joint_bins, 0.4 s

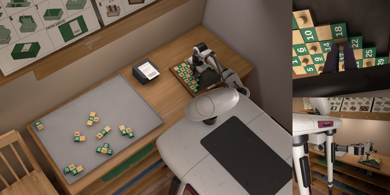R joints 94 97 -94 87 -83 87 84, 605 -436 37, 0 0 -100, -100 2 0, 11. Torso joints 556. Base. Camera -171 602 1593, 44 -37 -82, -62 -78 3

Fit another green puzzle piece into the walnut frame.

128 128 128 128 128 128 128 68 128 128 128 128
